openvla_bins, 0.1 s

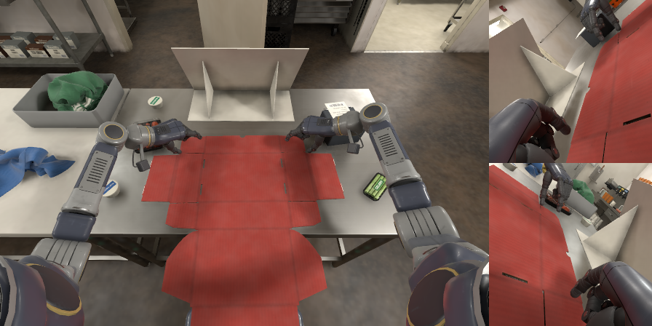R 188 -65 745, -29 45 84, -89 -44 -7, 49, tips 15 3 124, 15 90 125, 6 44 75, -10 40 66, -22 39 60. L -191 -65 742, 27 25 93, -82 56 8, 49, tips 14 -3 124, 15 -91 126, 6 -43 74, -10 -40 66, -22 -39 60. Base. Head 0 55. Camera 604, 0 -57 -82

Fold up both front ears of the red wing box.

128 128 128 128 128 128 130 128 128 128 128 128 128 128 128 128 128 128 128 128 128 128 128 128 128 128 128 128 131 129 128 128 128 128 128 128 128 128 128 128 128 128 128 128 128 128 128 128 128
